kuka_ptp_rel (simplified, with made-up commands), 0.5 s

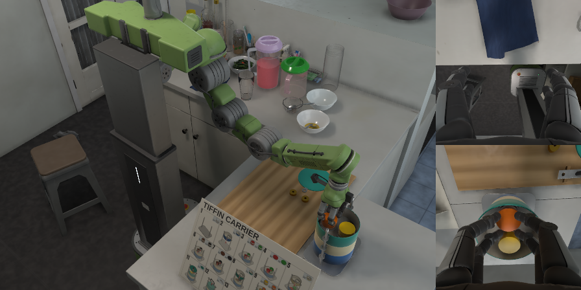R joints 94 36 30 51 110 159 16, 46 -752 164, 0 0 -100, 100 1 0, 22, tips 18 -20 149, 18 18 148, -18 19 148, -18 -18 148. L joints 10 -25 90 53 71 -161 152, 459 263 151, 0 0 -100, 0 -100 0, 126, tips 18 74 147, 18 -74 147, -18 -74 147, -18 74 147. Torso joints 699. Base. Camera -818 -1088 1253, 54 52 -66, 66 -75 -5

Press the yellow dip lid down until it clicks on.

R: PTP_REL {A1 -0.49, A2 20.87, A3 -22.49, A4 -6.08, A5 15.35, A6 -18.62, A7 15.84}
R: GRIP(13.0)
R: SET_thumb({thumb_x 0.3, thumb_y 6.1, thumb_z -1.4})
R: SET_index({index_x 0.0, index_y -6.4, index_z -1.8})
R: SET_middle({middle_x 0.0, middle_y -6.9, middle_z -1.6})
R: SET_ring({ring_x 0.0, ring_y 5.7, ring_z -1.8})
L: PTP_REL {A1 0.10, A2 0.09, A3 -0.21, A4 0.09, A5 -0.02, A6 0.06, A7 -0.14}
